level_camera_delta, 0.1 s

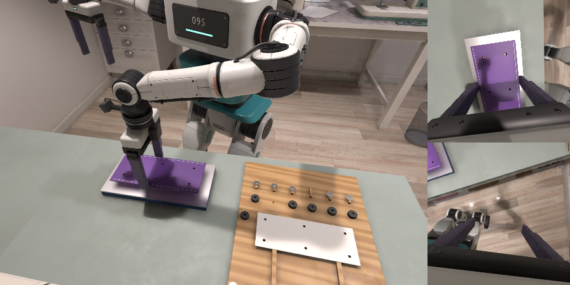R -402 357 842, 0 100 0, -82 0 57, 128. L -177 533 477, 0 100 0, 18 0 98, 109. Base. Camera 587, 0 67 74, 100 0 0

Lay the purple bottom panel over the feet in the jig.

R500500500 L500503500500499500495 B500500500
